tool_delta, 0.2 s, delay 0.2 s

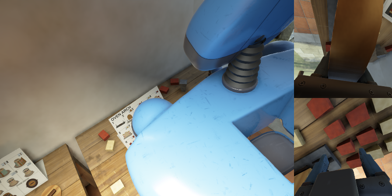R 310 1013 916, 0 100 0, 97 0 26, 78. L 105 946 667, 42 80 43, -56 -14 81, 49. Base. Camera 1194, -12 74 66, 99 16 0

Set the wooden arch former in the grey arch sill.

R499500500 L506494506500500500483
